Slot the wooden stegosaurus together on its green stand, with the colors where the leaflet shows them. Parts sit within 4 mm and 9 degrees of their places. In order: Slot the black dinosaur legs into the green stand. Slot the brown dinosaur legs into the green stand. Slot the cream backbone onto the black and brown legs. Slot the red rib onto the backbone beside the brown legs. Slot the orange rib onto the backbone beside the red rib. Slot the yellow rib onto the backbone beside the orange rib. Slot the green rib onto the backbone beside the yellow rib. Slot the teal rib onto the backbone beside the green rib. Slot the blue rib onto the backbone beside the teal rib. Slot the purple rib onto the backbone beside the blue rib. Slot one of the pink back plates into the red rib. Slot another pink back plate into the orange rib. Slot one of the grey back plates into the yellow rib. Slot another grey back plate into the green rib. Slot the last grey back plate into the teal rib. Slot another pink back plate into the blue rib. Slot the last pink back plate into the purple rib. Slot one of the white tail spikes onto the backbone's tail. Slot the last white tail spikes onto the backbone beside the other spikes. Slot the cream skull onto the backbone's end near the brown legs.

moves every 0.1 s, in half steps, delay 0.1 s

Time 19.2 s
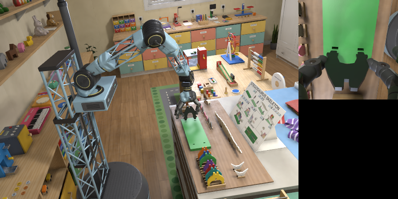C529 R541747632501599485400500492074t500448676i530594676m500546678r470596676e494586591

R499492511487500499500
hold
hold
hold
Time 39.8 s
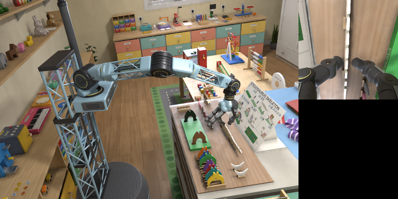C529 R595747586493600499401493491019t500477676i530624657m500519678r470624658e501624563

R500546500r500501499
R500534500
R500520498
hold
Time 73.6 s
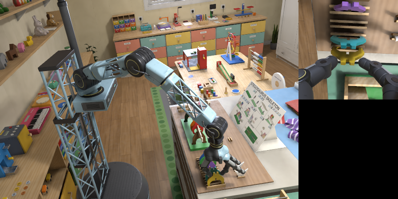C529 R553741478500600500600500509039t500467676i530624657m500530678r470623659e476602530

Rt500505500m500495500
Rt500505500m500495500
Rt500505500m500495500
Rt500505500m500494500
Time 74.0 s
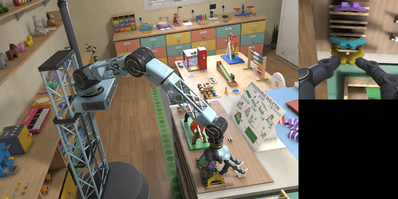C529 R553741478500600500600500509028t500473676i530624657m500524678r470622659e476602530

Rt500503499m500495498r500502498
Rt500508497i500497503m500487495r500499501
Rt500513495i500493506m500479491r500495504
R500496500t500514495i500491508m500478491r500492506e494500493
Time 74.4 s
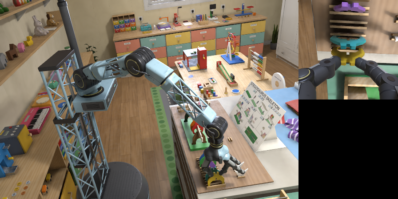C529 R553741478500600500600500509024t500475676i530621660m500522678r470620661e476602530

R500480500t500514495i500492506m500478491r500491506
R498458499i500491506r500492506
R500430500i500494504r500492505
R500412502r500492505
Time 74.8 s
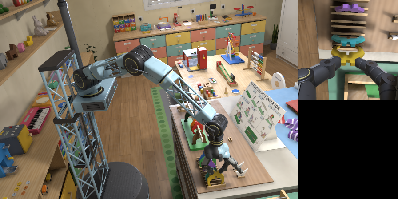C529 R553734478500600500600500509023t500475675i530606672m500522678r470609669e473598530

R501396504
R499392513i500503498m500478492r500494503
R496408542r500494503
R492432574
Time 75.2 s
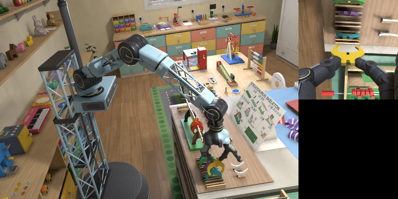C529 R553714481501600500600499509023t500475675i530604673m500522678r470601674e469584535

R492458601t500514495r500495502
R492470609
R489480614r500496502
R489480614
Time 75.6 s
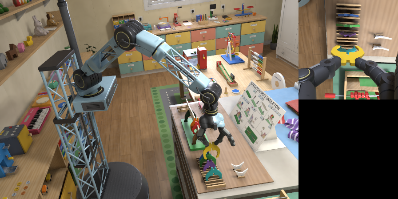C529 R551707502501600500600499509023t500475675i530604673m500522678r470596676e467570546

R489480614
R491480614
R491480614502500500500
R491480614
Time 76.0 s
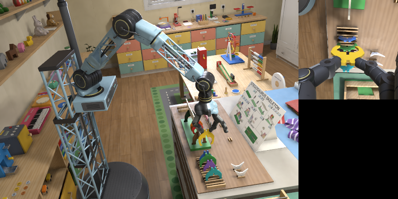C529 R550703525501600500600499509023t500475675i530604673m500522678r470594677e465560558

R489480614
R490480616
R491480614
R491480614
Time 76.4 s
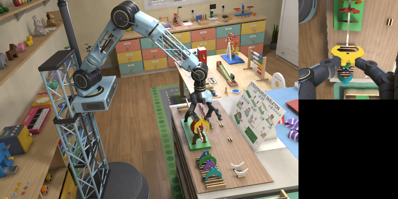C529 R548699548502600500600498508023t500475675i530604673m500522678r470594677e462553571

R489482614
R491480614502502500500
R491482614
R490490608
